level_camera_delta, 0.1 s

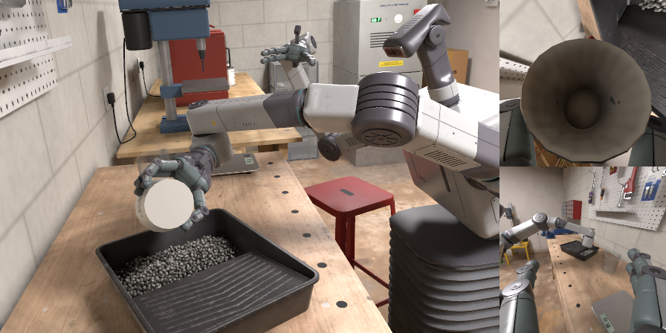R 105 158 1344, -32 7 -94, -94 -13 31, 126, tips 0 -75 146, 12 74 147, -12 74 147. L -161 308 679, -28 12 -95, 67 73 -11, 78, tips 0 50 145, 12 -45 146, -12 -45 146. Camera 477, -2 34 94, 100 6 0

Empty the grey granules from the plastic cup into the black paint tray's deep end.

R500500500500500500500 L494501501517499508485t500483499i500512499m500513499
